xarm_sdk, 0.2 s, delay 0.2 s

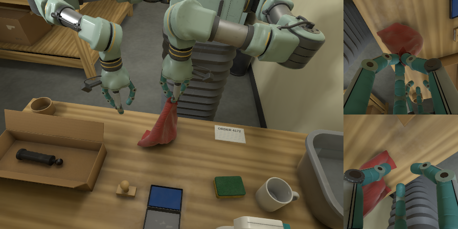R 442 -253 176, 7 6 -100, -96 -28 -9, 39, tips 0 -27 147, 24 14 147, -24 13 146. L 437 -75 243, 0 -4 -100, 99 17 0, 5, tips 0 9 147, 8 -6 147, -9 -7 147. Camera 890 -54 676, -66 -3 -75, -12 99 6
right.set_servo_cartesian([441.8, -252.7, 176.3, -175.1, 2.1, -73.6])
right.set_gripper_position(231)
right.move_thumb(0.0, -27.4, 146.8)
right.move_index(23.6, 13.7, 146.7)
right.move_middle(-23.8, 13.4, 146.5)
left.set_servo_cartesian([437.0, -75.4, 242.6, -179.9, 2.1, 99.7])
left.set_gripper_position(28)
left.move_thumb(0.0, 9.4, 146.6)
left.move_index(7.9, -6.5, 146.6)
left.move_middle(-8.9, -7.1, 147.2)

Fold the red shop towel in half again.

right.set_servo_cartesian([410.3, -267.8, 166.3, -177.5, 1.4, -93.1])
right.set_gripper_position(232)
right.move_thumb(0.0, -28.0, 146.8)
right.move_index(23.7, 13.0, 146.6)
right.move_middle(-23.8, 13.2, 146.5)
left.set_servo_cartesian([438.5, -60.9, 289.8, -180.2, 0.8, 99.6])
left.set_gripper_position(3)
left.move_thumb(0.0, 4.7, 144.4)
left.move_index(8.6, -4.8, 147.0)
left.move_middle(-8.8, -5.2, 146.9)
